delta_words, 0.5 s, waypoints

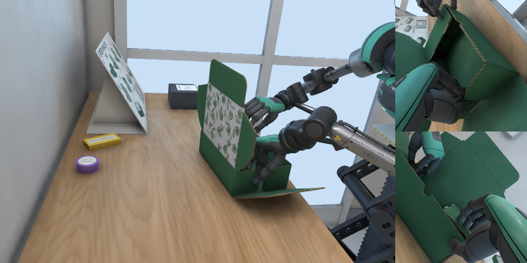R 191 379 892, -60 76 -25, -51 -60 -62, 31, tips 15 27 123, 21 74 125, 3 71 124, -12 70 122, -28 72 109. L 173 411 672, -35 93 -11, 33 1 -94, 0, tips 15 -39 124, 22 -51 126, 3 -50 125, -13 -49 120, -27 -48 109. Base. Camera 454, 3 41 91, 100 -8 0

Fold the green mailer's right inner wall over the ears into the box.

R left 1 down 9 near 4 tipaway 12 cw 5 tipleft 1 close 2t500502500i500500500m500499500r500500500l500500500 L down 5 near 1 tipaway 0t505471486i498515493m502508496r501504498l500501500 B500500500
